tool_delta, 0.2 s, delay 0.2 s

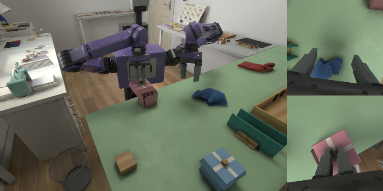R -16 378 604, 6 92 -40, -99 0 -16, 17. L 225 375 624, 2 94 -34, -45 32 84, 80. Base. Camera 519, -1 61 79, 100 1 0

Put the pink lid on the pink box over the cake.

R496468511501500500498 L500500500 B500500500
